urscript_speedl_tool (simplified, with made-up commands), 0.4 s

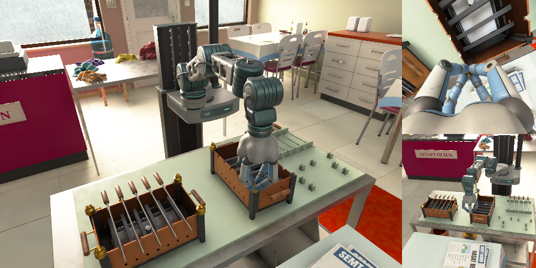R 135 476 569, 0 100 -1, 68 -1 -73, 9, tips 0 -14 156, 12 0 156, 0 14 156, -16 0 156. Base. Camera 623, -2 49 87, 100 3 0

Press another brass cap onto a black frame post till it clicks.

speedl(in_tool([0.000, -0.001, 0.019, 0.00, 0.00, 0.00]), a=5)
rq_move(255)
set_thumb([0.003, 0.013, -0.009])
set_index([-0.022, 0.000, -0.021])
set_middle([0.008, -0.014, -0.009])
set_ring([0.010, 0.000, -0.007])
set_base([0.000, 0.000, 0.000])
